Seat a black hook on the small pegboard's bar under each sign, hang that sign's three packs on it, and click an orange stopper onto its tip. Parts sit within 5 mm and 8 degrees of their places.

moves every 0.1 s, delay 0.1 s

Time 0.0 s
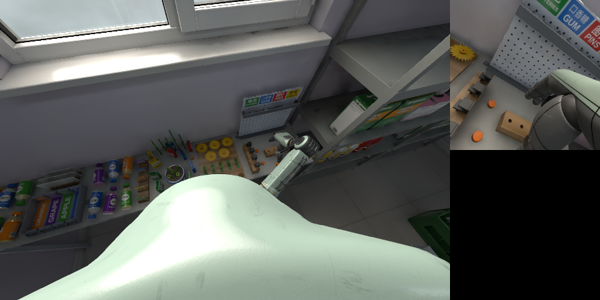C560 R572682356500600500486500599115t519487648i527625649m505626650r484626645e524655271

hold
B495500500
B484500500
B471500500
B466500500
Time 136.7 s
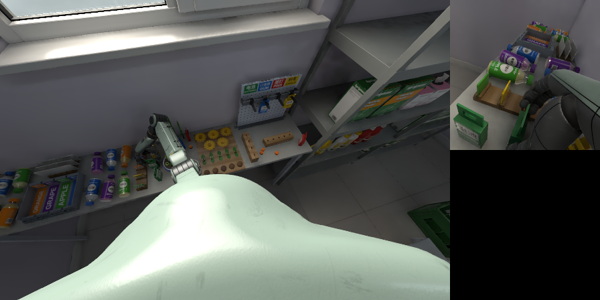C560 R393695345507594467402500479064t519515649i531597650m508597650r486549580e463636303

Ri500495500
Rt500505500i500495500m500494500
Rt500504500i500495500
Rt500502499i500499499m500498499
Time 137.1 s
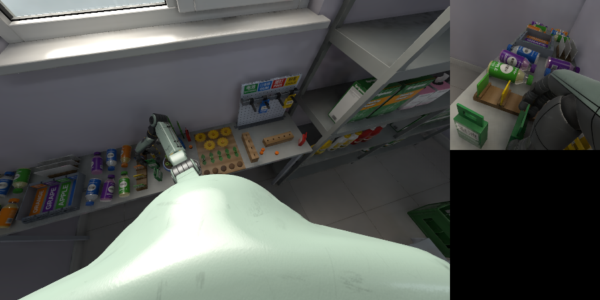C560 R393695345507594467402500480050t519521649i531591650m508590650r486549580e463636303

Rt500506499i499497500m500496499r500500498
Rt501511498i499495499m500494498r500500496
R500497500t501512498i499494499m500493498
R501493500t501512498i500494499r500500497
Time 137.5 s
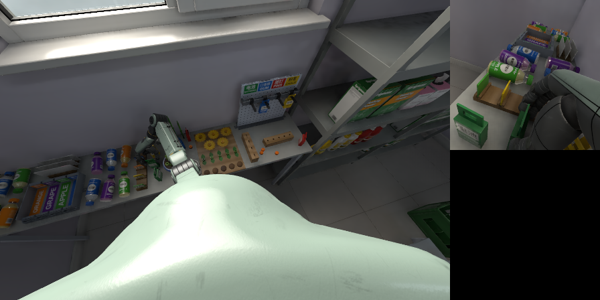C560 R393695345507594467402500480046t519523648i530589650m508588650r486549577e463636303

R503484501499503500500t501510499m500494499r500500497
R506473502498507499500i500495500m500495499r500500497
R511463504497513497500t500509499i499496500r500501497
R517457506495519496500t500507499i500497499m500497499r500501497
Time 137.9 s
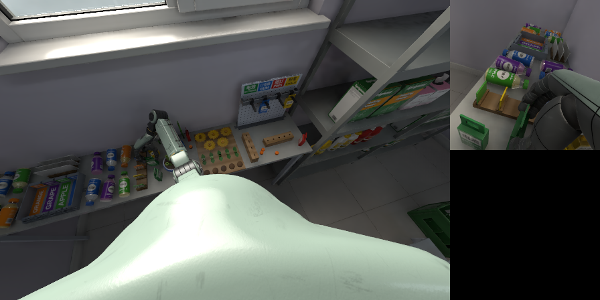C560 R395685346506593465401501487046t520523649i531588650m508588650r486549573e465638301

R523456505494523496500t500504500i500498500m500498500r500501497
R527458504494524496500t500503500i500499500r500501498
R530461504495525496500t500502500m500498500r500500501
R536469504498526496500r500499503
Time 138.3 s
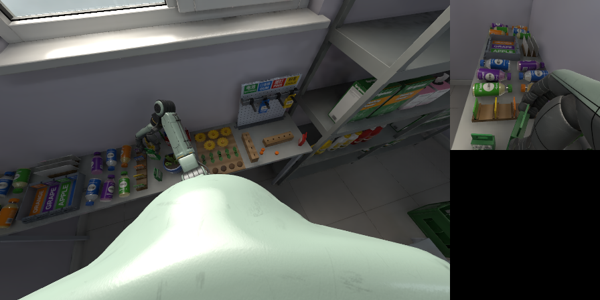C560 R405666348497590457403507522047t519523649i531589650m508588650r486550570e472643298

R543477505501526496500t500502500i500499500m500499500r500499504
R550484505504526496500t500501500r500499504
R555488505506526496500r500500503
R558490504507527496500r500500503
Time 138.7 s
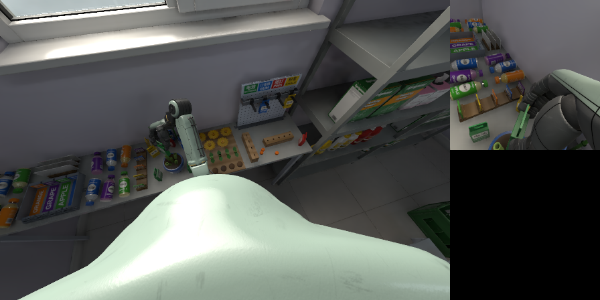C560 R424657350485592465420510559048t519522649i531589650m508588650r486549575e482650290

R559490504507528497500
R558492505505528497500
R558494508503529498500r500500501
R557498514502530499500
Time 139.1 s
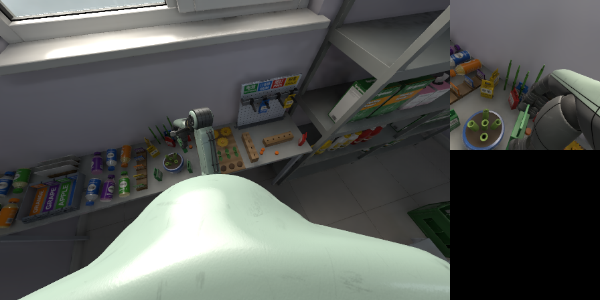C560 R446653352477595480447505585048t519522649i531589650m508588650r486549577e492656278

R556502520500530500500
R555505523498530500500
R556507524498530501500
R557508522498529501500
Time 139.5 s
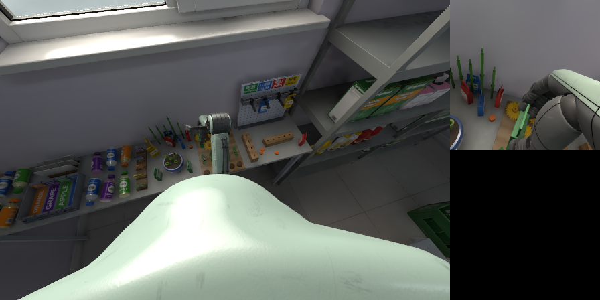C560 R473653361469595493496506600048t519522649i531589650m508588650r486549577e498658273

R558508520498529501500
R559507517499529501500t501501500
R559506514500529501500r500499501
R559506513501528501500
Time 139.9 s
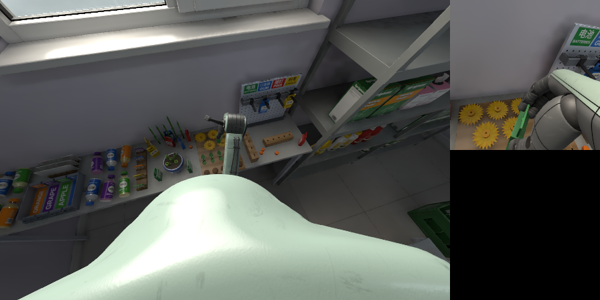C560 R499656370465593506538509592048t519522649i531589650m508588650r486549578e502658273

R558506514501528500500
R556504518500529499500
R553502524500529498500
R549498530500529496500
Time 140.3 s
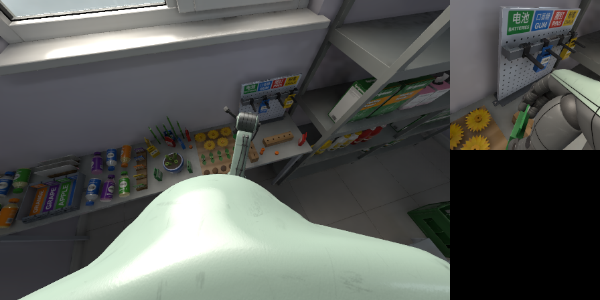C560 R523658377469593520573509568048t520521649i531589650m508588650r486548578e505657275

R546495534501530494500
R539492531502526493500
R529492524502520494500
R517495514501512496500
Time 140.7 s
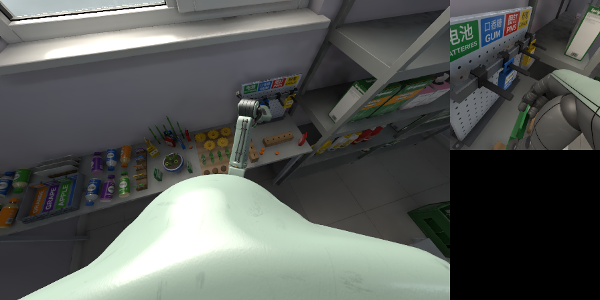C560 R543656390486594531594503534048t520521649i531589650m508588650r486548578e508652288

R507498506
hold
hold
hold
R499500502
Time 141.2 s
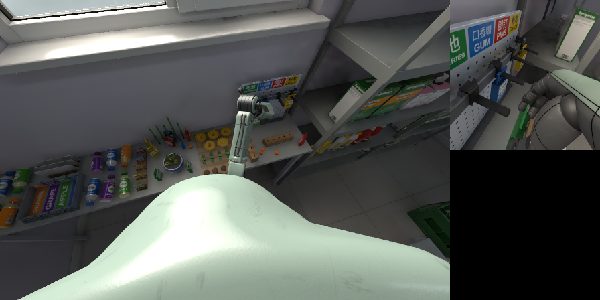C560 R546655393490594533596501527048t520521649i531589650m508588650r486548578e509650292

R499500504
R499500507501500500500
R498500511
R496500514501499500500
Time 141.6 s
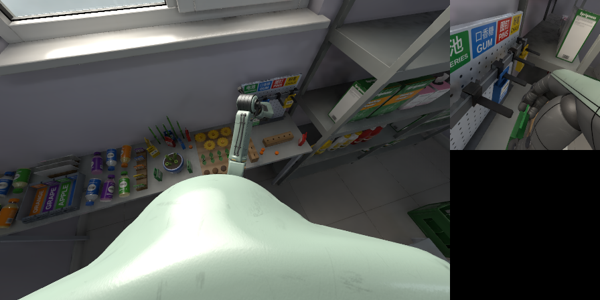C560 R546655395490594533596500527048t520521649i531589650m508588650r486548578e508649293

R495500516
R495499513
R496499509
R498500504
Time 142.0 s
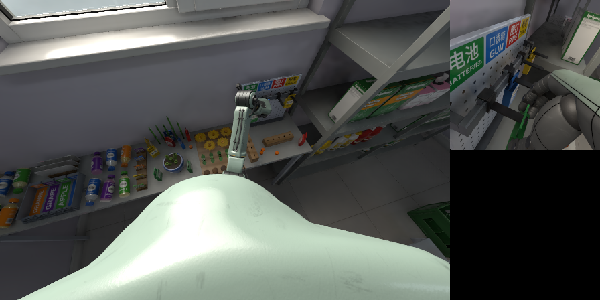C560 R544655401490594534596500528048t520521649i531589650m508588650r486548578e508647297

hold
hold
Rt500501500i500500499
Ri500500499m500499500
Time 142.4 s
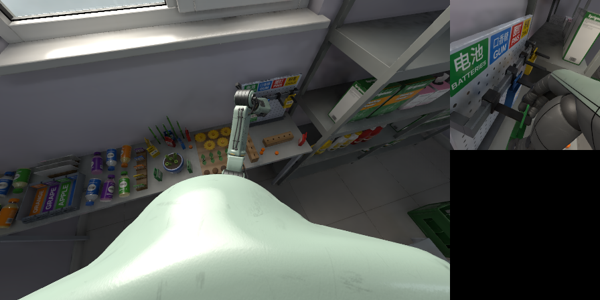C560 R543655402490594534596500528048t520521649i531589650m508588650r486548578e508647298

Rt500499500i500501500m500501500
hold
Rt500499500i500501501m500502500
Rt500498500i500501500
